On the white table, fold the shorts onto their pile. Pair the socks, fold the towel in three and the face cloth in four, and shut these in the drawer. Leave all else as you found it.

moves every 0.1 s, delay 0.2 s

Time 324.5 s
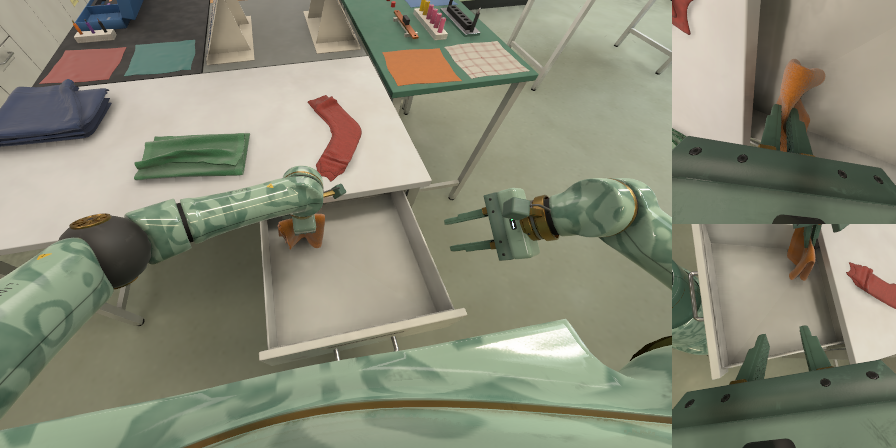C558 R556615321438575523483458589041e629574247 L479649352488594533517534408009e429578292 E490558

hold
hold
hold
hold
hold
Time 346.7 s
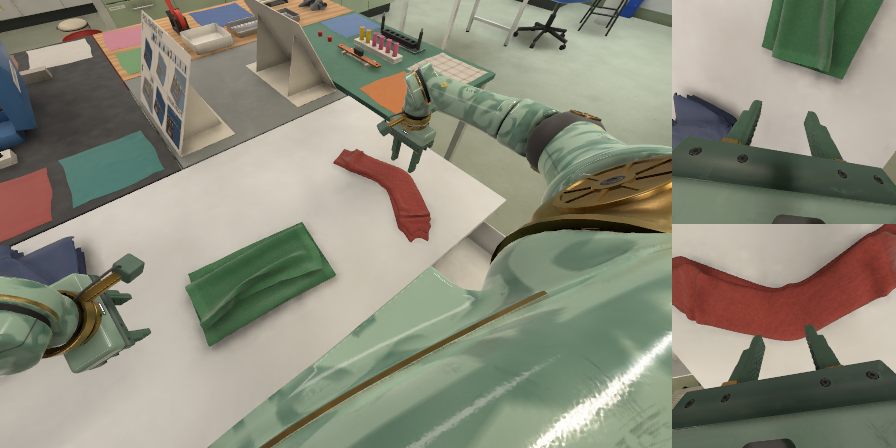C555 R546631398500600500438500579053e585566337 L418613288486594532559534427056e381561214 E462555

R493530500e486519498
R496523500
R498516499
R500510499
R500507500
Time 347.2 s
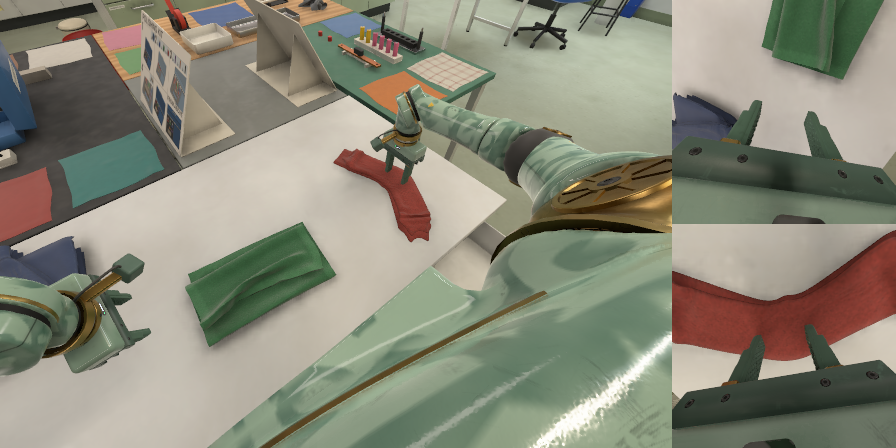C555 R544644398500600500438500579053e579573337 L418613288486594532559534427056e381561214 E462555

R500506500
R500504500
hold
hold
R500502500500500500497
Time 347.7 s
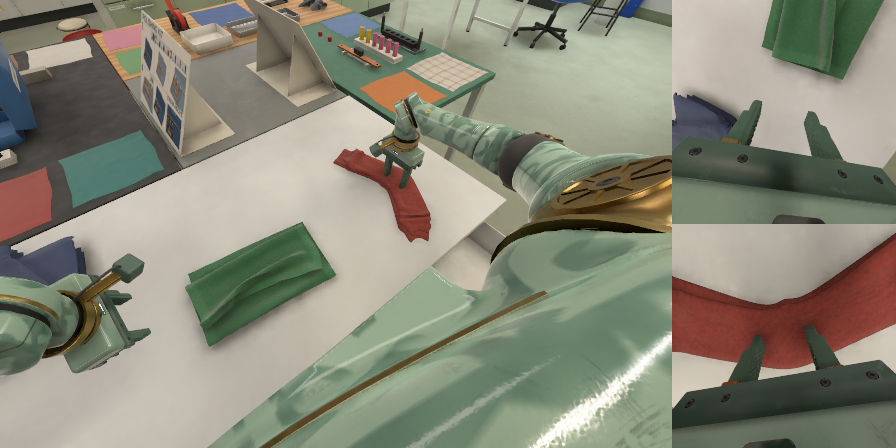C555 R544647398500600500438500579053e578574337 L418613288486594532559534427056e381561214 E462555

R500503500500500500494
hold
R501502499500500500495
hold
hold
R501501499500500500495
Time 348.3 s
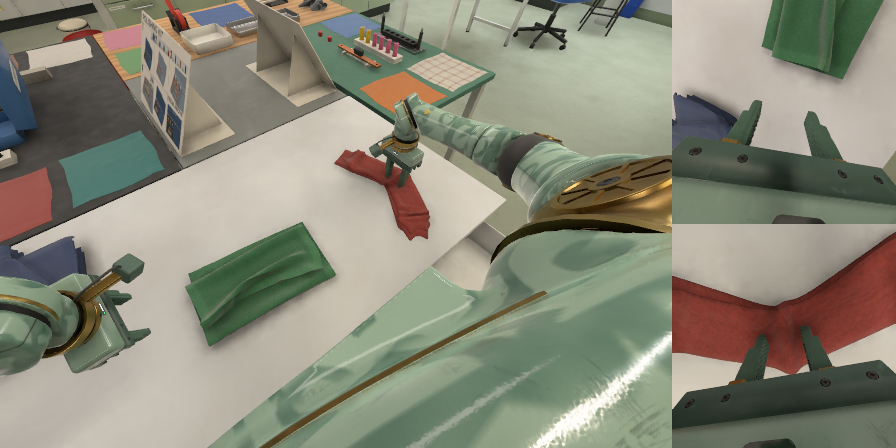C555 R544647398500600500438500579042e578575337 L418613288486594532559534427056e381561214 E462555

hold
hold
R500502499500500500495
hold
hold
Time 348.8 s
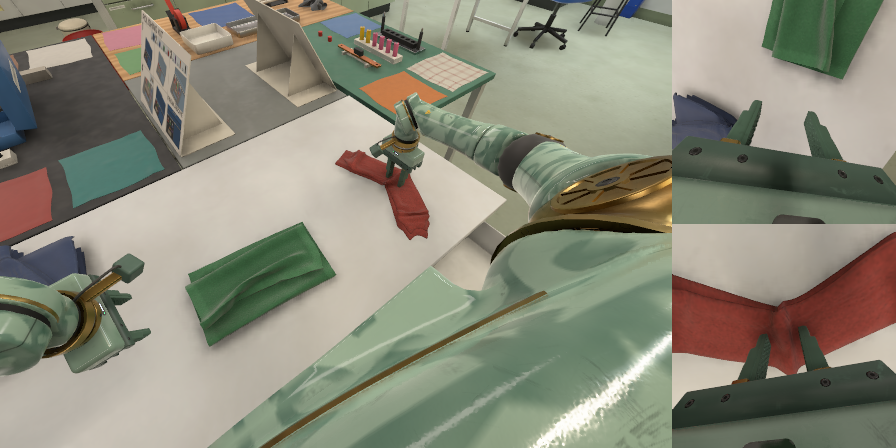C555 R544647398499600500438499579033e578575336 L418613288486594532559534427056e381561214 E462555

R500502500499500500495
hold
hold
hold
R501501499500500500495
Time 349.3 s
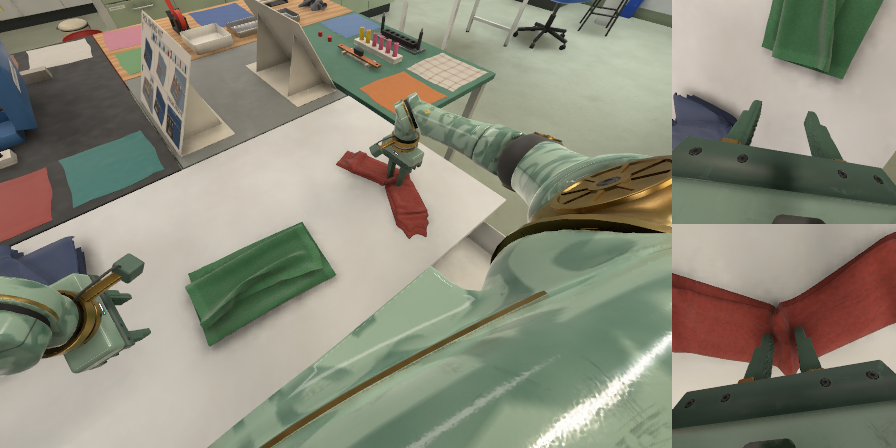C555 R544647398499600500438500579028e578575337 L418613288486594532559534427056e381561214 E462555

hold
hold
hold
R500502499500500499495
hold
hold
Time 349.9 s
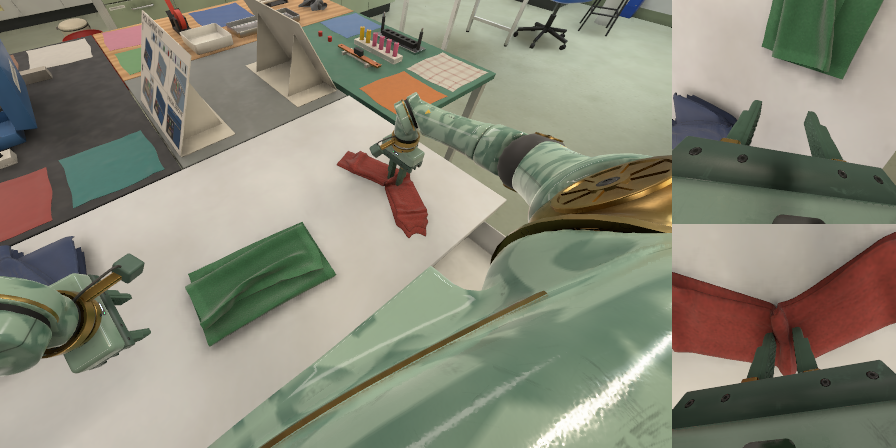C555 R544647398500600500438500579018e578575337 L418613288486594532559534427056e381561214 E462555

hold
R500502500500500500491
R500502500500500500491
R501502499500500500495
R501502499499500501495
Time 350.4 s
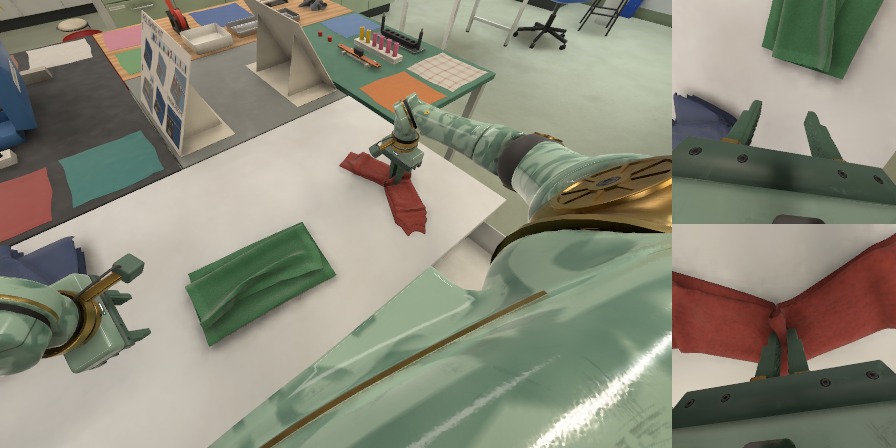C555 R544647398500600501438500579010e578575337 L418613288486594532559534427056e381561214 E462555

hold
R500502499500500500500
hold
hold
hold
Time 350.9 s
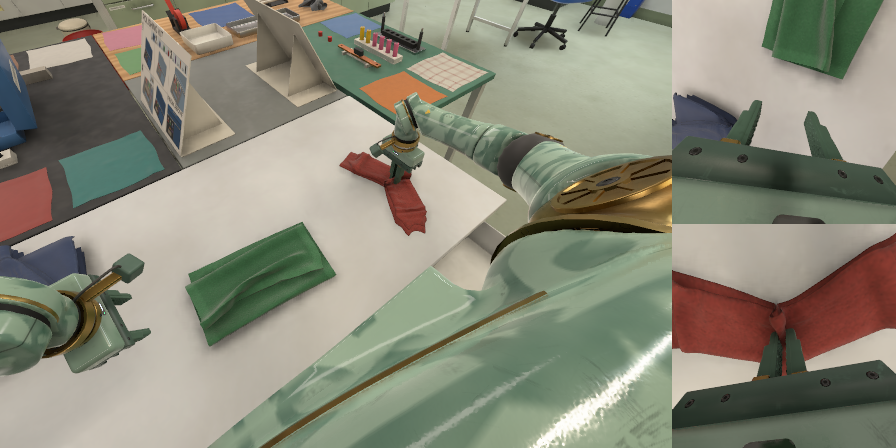C555 R544647398499600500438499579007e578575337 L418613288486594532559534427056e381561214 E462555

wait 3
R500492499
R499482498
R498476498
R498475498
R498474499
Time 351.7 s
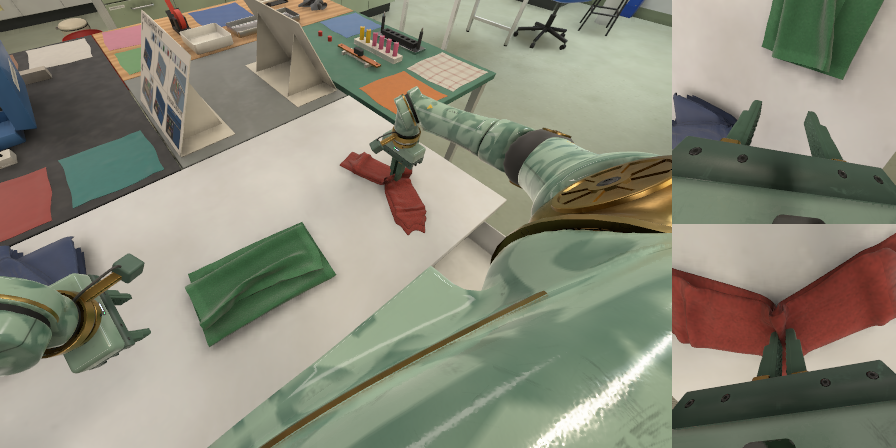C555 R543642398500600500438500578007e580573336 L418613288486594532559534427056e381561214 E462555

R499474499
R499474498
R498474498
R498473498e504491502
R498471498e504491502
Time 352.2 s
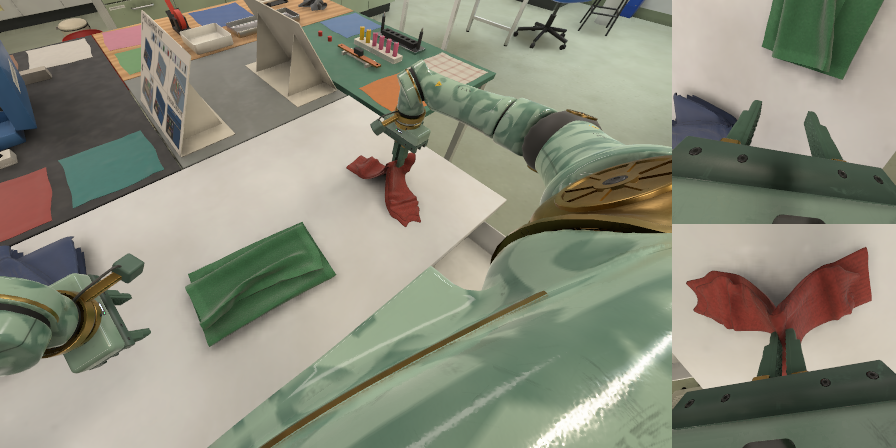C555 R542626397500600500438499579007e585565338 L418613288486594532559534427056e381561214 E462555

R499469497
R499468496
R500469496
R500470496
R500473497
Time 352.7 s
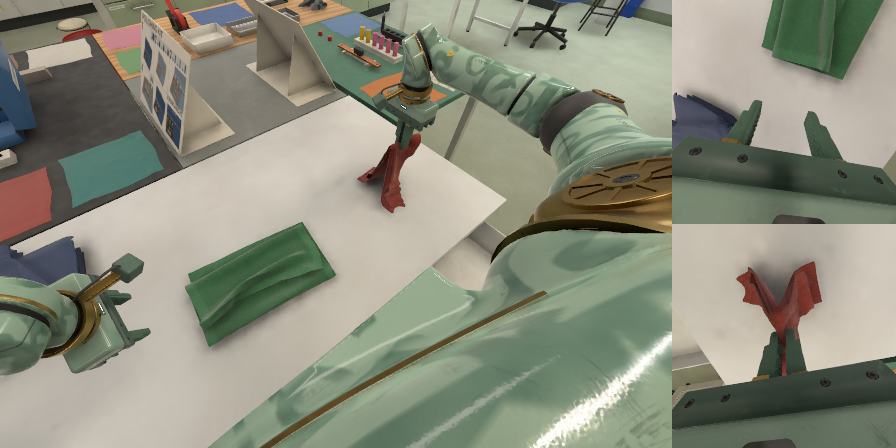C555 R542610395500600500438499579007e588558339 L418613288486594532559534427056e381561214 E462555

R501476497500502500500
R502479498500507500500
R504482499499513500500
R505483499499516500500
R506483500500516500500
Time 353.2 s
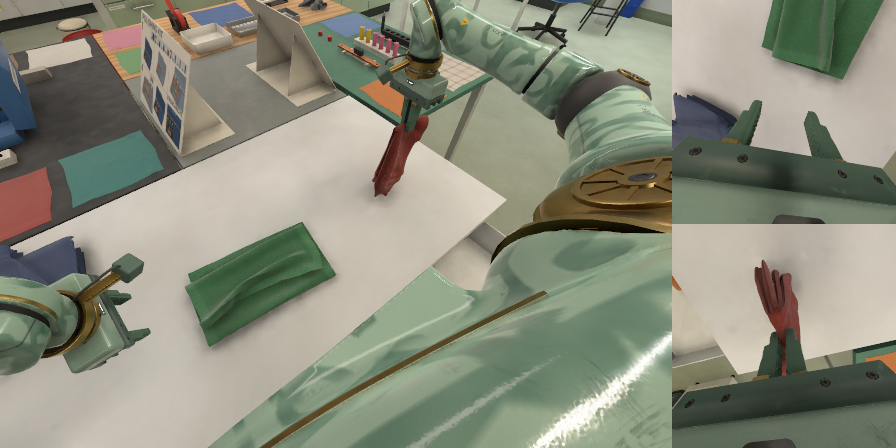C555 R542598394500600500444499583007e590553339 L418613288486594532559534427056e381561214 E462555

R508483501500516500500
R509485501500516500500
R509487502500516500500
R509490502500516500500
R509492502500516500500
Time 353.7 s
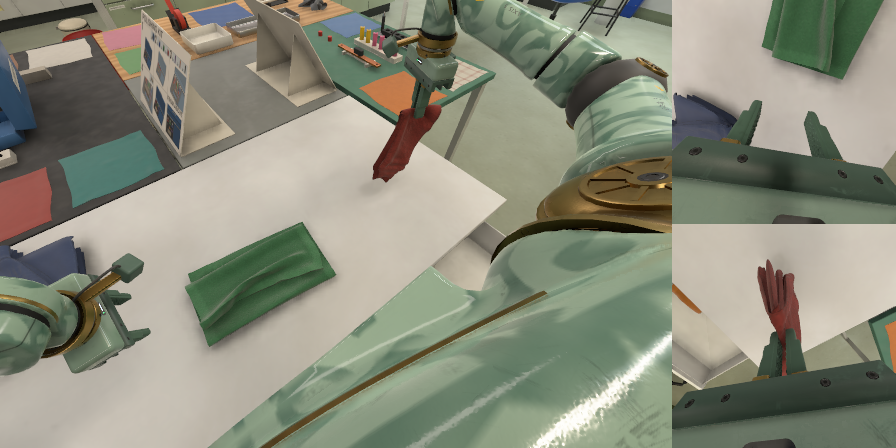C555 R547589395500600500475500597007e591549339 L418613288486594532559534427056e381561214 E462555

R509495502500516500500
R509497501501517500500
R509499501501517501500
R509500501501518501500
R509500501501518501500
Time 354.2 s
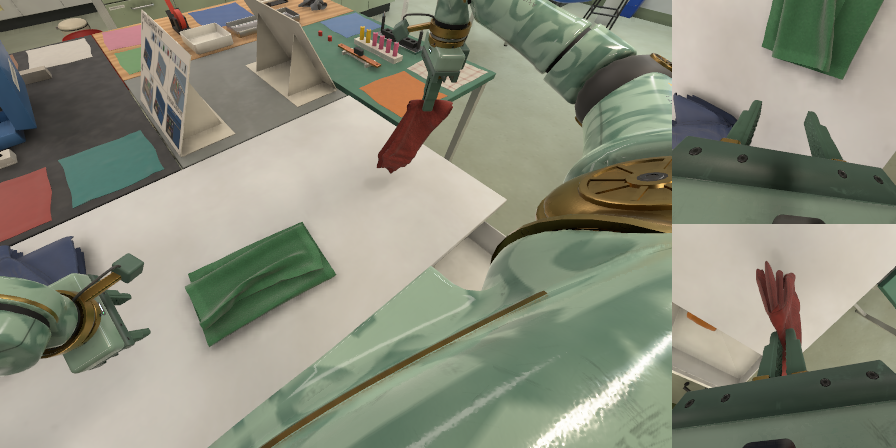C555 R551586395499600500503500600007e593548338 L418613288486594532559534427056e381561214 E462555

R509499501501518502500
R510499501501518502500
R510500501500518501500
R510500501500517501500
R510499501501517502500
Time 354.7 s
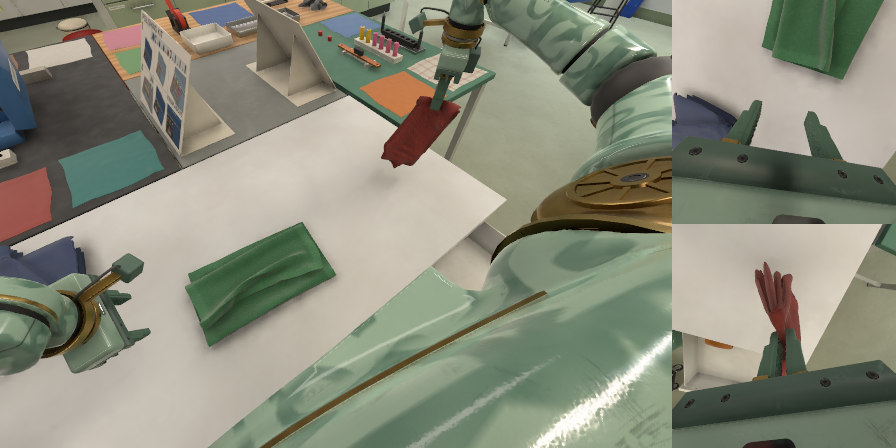C555 R557587397497600502539499592007e597547336 L418613288486594532559534427056e380561214 E462555

R510499501501518502500
R511499501501518501500
R510500501501517501500
R506499500500510501500
R502499499500503500500
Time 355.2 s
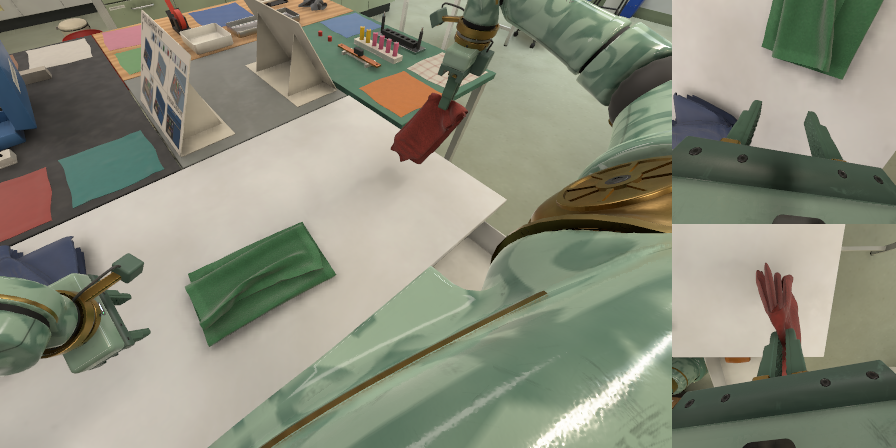C555 R562587397495600505567500574007e600545333 L418613288486594532559534427056e380561214 E462555

R500499500
R500500500500500500500
hold
hold
hold
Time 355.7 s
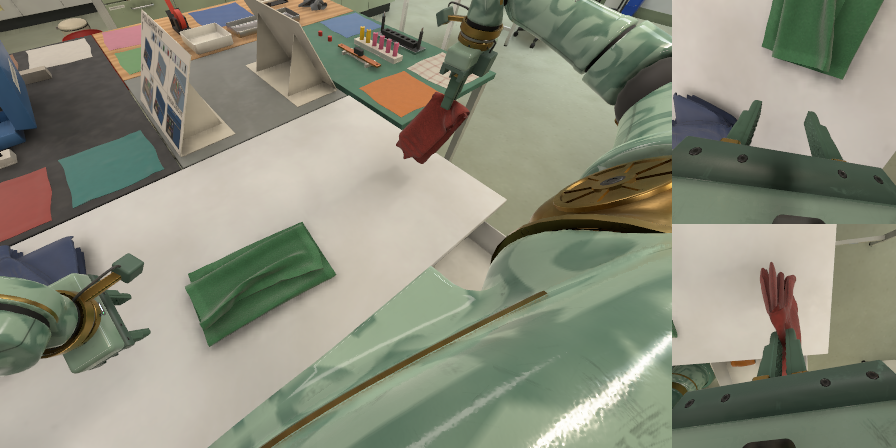C555 R563587397495600505569500572007e601545333 L418613288486594532559534427056e381561214 E462555

hold
hold
hold
hold
hold
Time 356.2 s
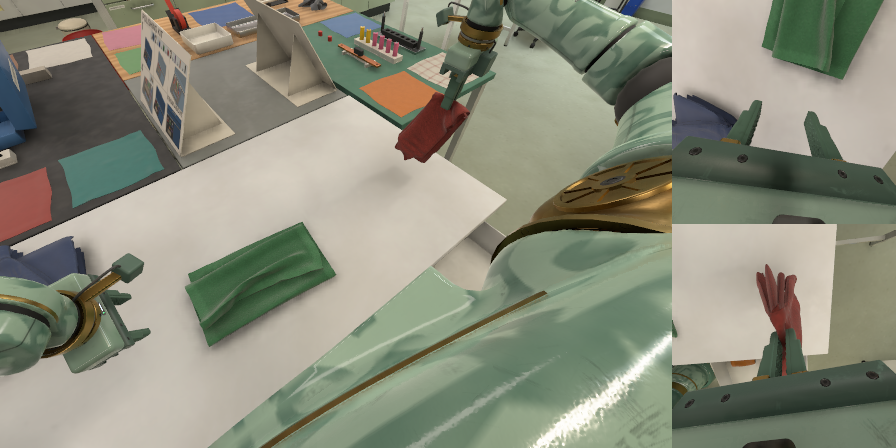C555 R563587397495600505569500572007e601545333 L418613288486594532559534427056e381561214 E462555

hold
B497500500
B489499500
B477499500
B465498500
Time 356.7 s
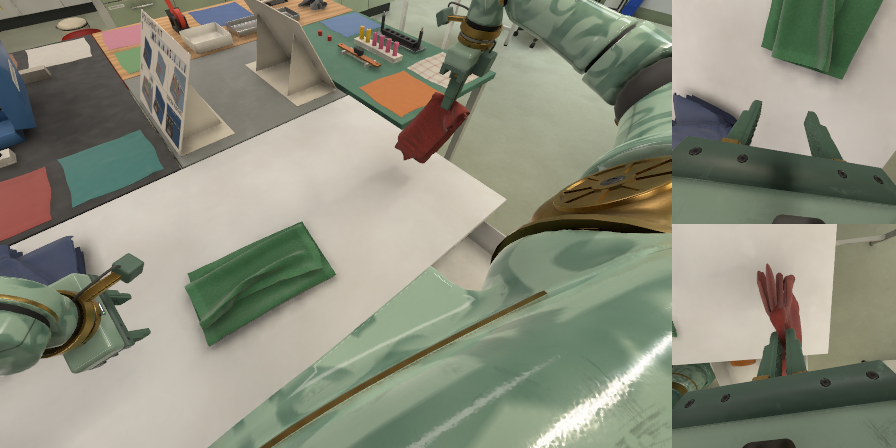C555 R563587397495600505569500572007e601545332 L419613288486594532559534427056e381561213 E462555

B455497500
B447497500
B441497500
B437496500
B436496500
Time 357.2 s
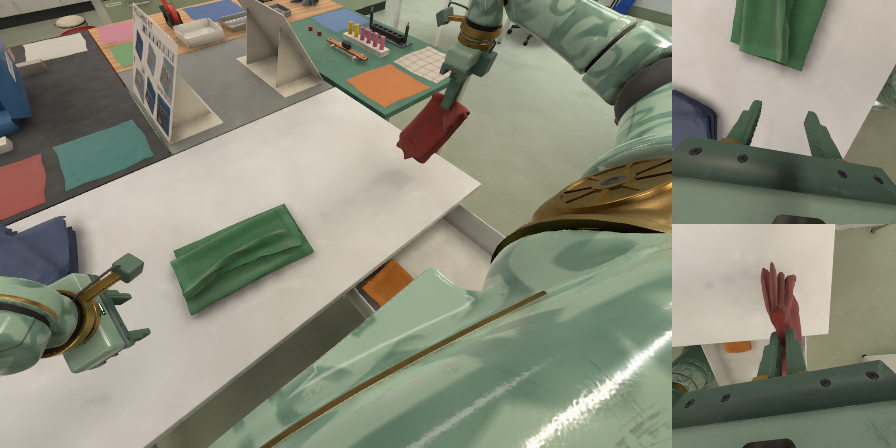C555 R563587397495600505569500572007e599545335 L418613288486594532559534427056e378561216 E462555

B437496500
B440496500
B446497500
B455498500
B464498500
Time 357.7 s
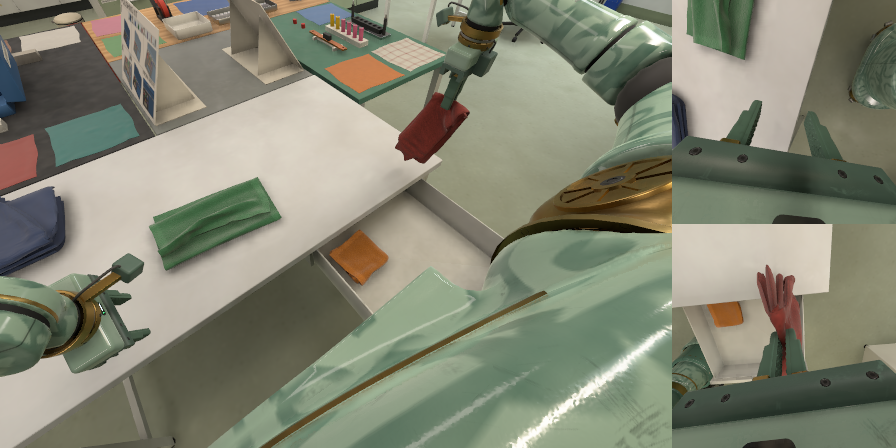C555 R563587397495600505569500572007e598545335 L418613288486594532559534427056e378561217 E462555

B475498500
B487499500
hold
hold
hold
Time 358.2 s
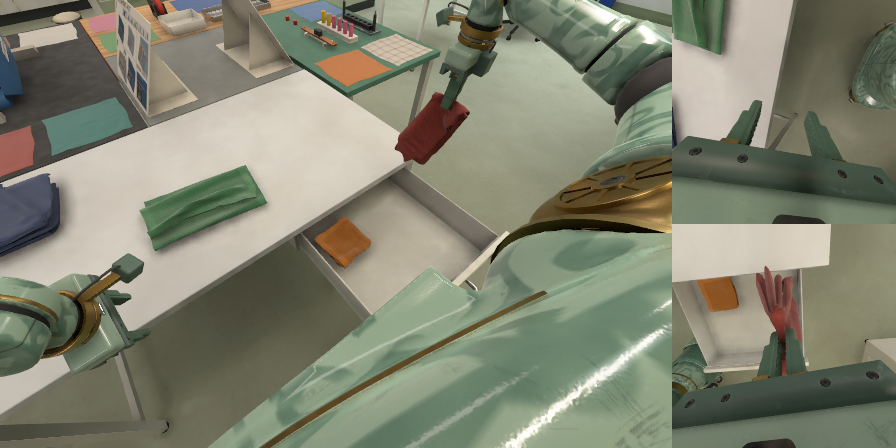C555 R563587398495600505569500572007e600545333 L418613288486594532559534427056e380561215 E462555

hold
hold
hold
hold
hold
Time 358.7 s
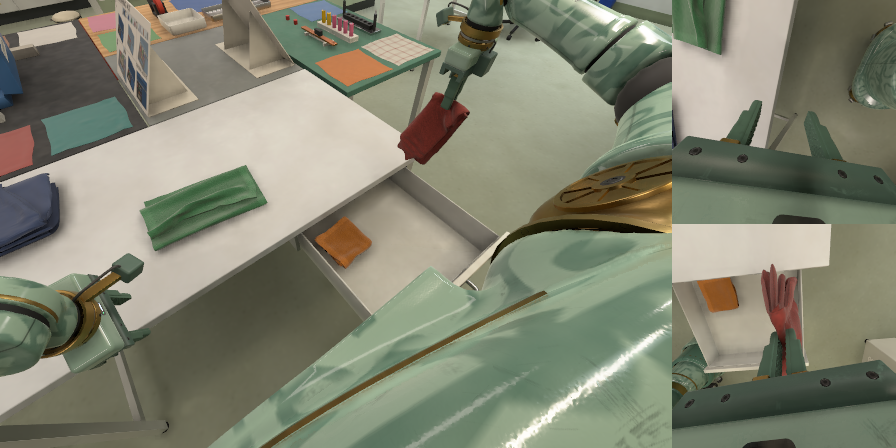C555 R563587397495600505569500572007e600545333 L418613288486594532559534427056e380561214 E462555

hold
hold
hold
hold
hold
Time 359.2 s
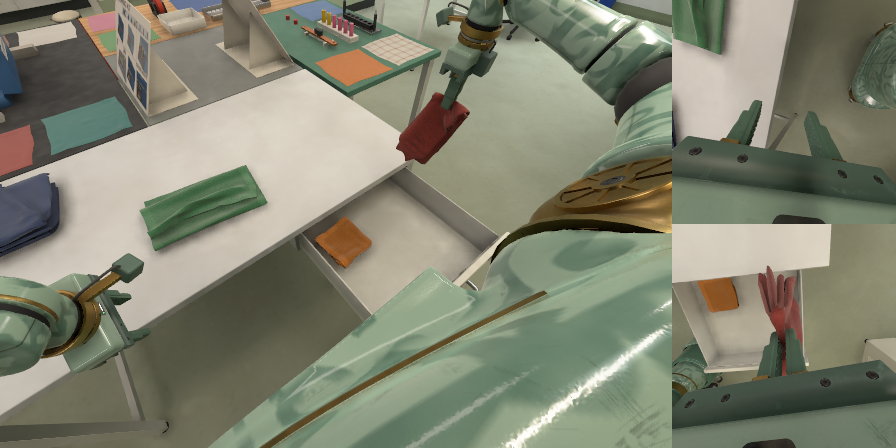C555 R563587397495600505569500572007e601545333 L418613288486594532559534427056e381561214 E462555

hold
hold
hold
hold
hold
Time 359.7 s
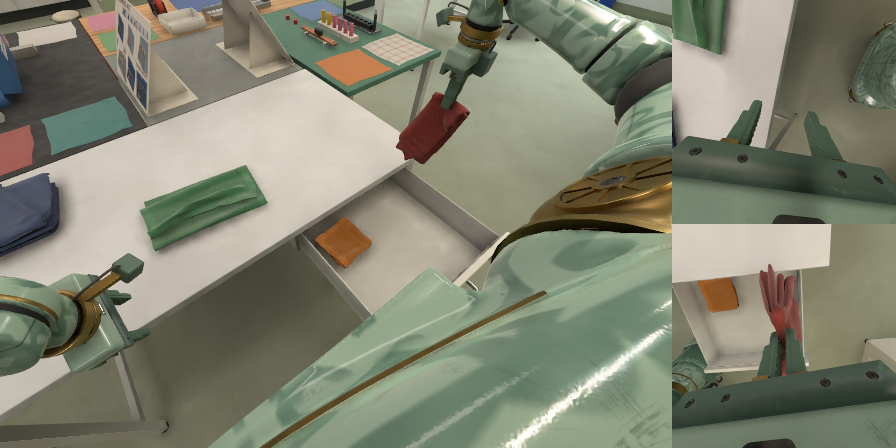C555 R563587397495600505569500572007e601545333 L418613288486594532559534427056e381561214 E462555

hold
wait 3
R508509496
R515519492
R517523491
R515523492499500500500
